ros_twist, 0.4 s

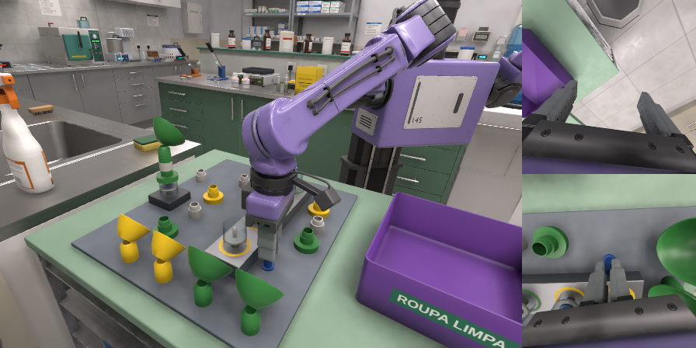R 452 -567 48, 0 0 -100, 84 -55 0, 11. L 423 18 282, 0 0 -100, 0 100 0, 94. Base. Camera 810 -666 371, -88 19 -44, 20 98 4

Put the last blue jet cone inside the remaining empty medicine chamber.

right_twist: {linear: {x: -0.001, y: -0.001, z: 0.099}, angular: {x: 0.00, y: 0.00, z: 0.00}}
right_gripper: {position: 0.000}
left_twist: {linear: {x: 0.000, y: 0.000, z: 0.000}, angular: {x: 0.00, y: 0.00, z: 0.00}}
left_gripper: {position: 0.094}
cmd_vel: {linear: {x: 0.000, y: 0.000}, angular: {z: 0.000}}
